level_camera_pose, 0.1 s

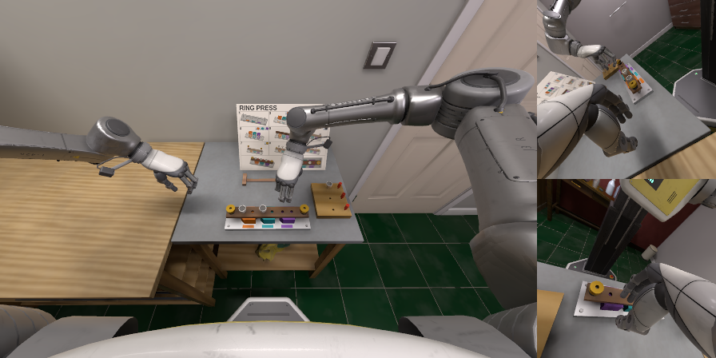R 72 504 360, 0 100 -1, -43 -1 -90, 33, tips 15 26 134, 26 75 136, 7 76 135, -11 44 71. L -292 485 364, 0 100 0, -100 0 -1, 35, tips 14 -25 134, 26 -77 135, 7 -76 135, -11 -43 71. Base. Head 0 50. Camera 607, 0 77 64, 100 0 0
R518626340500600499457499410033t500500500i500500500m500500500r500500500 L427621341500600500400500499035t500500500i500500500m500500500r500500500 B500500500 E500500

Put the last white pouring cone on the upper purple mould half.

R530627346500600499462500407033m500499500r499500499
